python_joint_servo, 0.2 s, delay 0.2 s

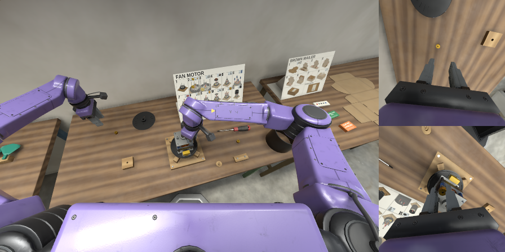R joints 81 25 90 110 47 108 173, 398 -10 167, 0 1 -100, -85 52 0, 23. L joints 110 73 58 92 68 92 -86, 502 451 171, 1 0 -100, -97 -26 -1, 38. Torso joints 832. Base. Head 0 57. Camera 120 0 714, 54 0 -84, 0 -100 0
right.servo_j([1.419, 0.439, 1.565, 1.927, 0.819, 1.878, 3.011])
right.gripper.move(0.023)
left.servo_j([1.927, 1.268, 1.007, 1.599, 1.189, 1.602, -1.496])
left.gripper.move(0.038)
torso.move(0.832)
base.move(0.000, 0.000, 0.000)
head.move(0.002, 1.001)

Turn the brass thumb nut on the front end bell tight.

right.servo_j([1.509, 0.438, 1.536, 1.934, 0.913, 1.854, 2.607])
left.servo_j([1.807, 1.211, 1.012, 1.524, 1.250, 1.470, -1.259])
left.gripper.move(0.035)
head.move(0.002, 0.999)
